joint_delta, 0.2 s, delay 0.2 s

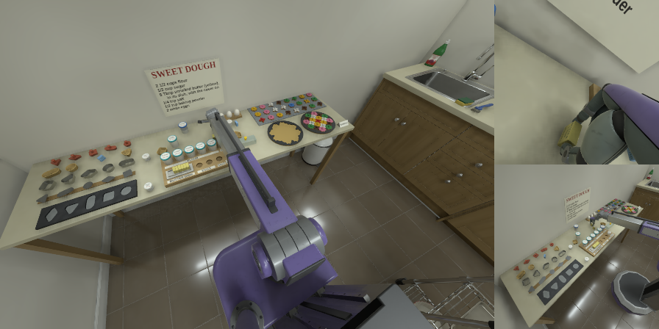R joints 4 82 288 -13 -47 22, 919 -68 27, 0 1 -100, 94 -34 0, 12, tips 15 23 122, 15 66 123, 7 35 85, -8 31 76, -18 32 68. Torso joints 700. Base. Camera 23 137 811, 53 -27 -80, -45 -89 0

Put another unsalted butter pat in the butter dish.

R493542483504469487488t500508498i501492499m500498494r500499495l502498493 B500500500
